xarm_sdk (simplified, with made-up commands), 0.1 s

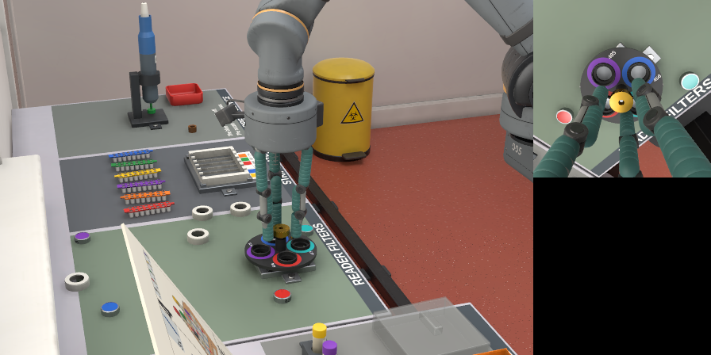R 510 -73 60, 0 0 -100, -7 -100 0, 33. Camera 824 927 643, -25 -86 -43, -96 28 0
arm.set_servo_cartesian([510.2, -72.7, 59.8, 179.9, 0.0, -3.8])
arm.set_gripper_position(218)

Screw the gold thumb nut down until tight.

arm.set_servo_cartesian([510.3, -72.7, 59.9, 180.0, 0.1, 24.8])
arm.set_gripper_position(215)
